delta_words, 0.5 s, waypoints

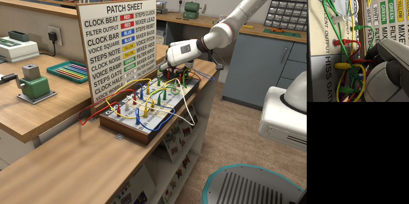R 113 373 894, -11 79 60, -98 -1 -18, 8, tips 24 45 155, 25 88 156, 9 62 105, -14 57 92, -30 55 83. Base. Camera 421, 3 51 86, 100 -6 0

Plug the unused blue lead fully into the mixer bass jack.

R left 1 away 1 tipaway 0 close 1t500500500i499499500m500500504r500500502l500500502 B500500500
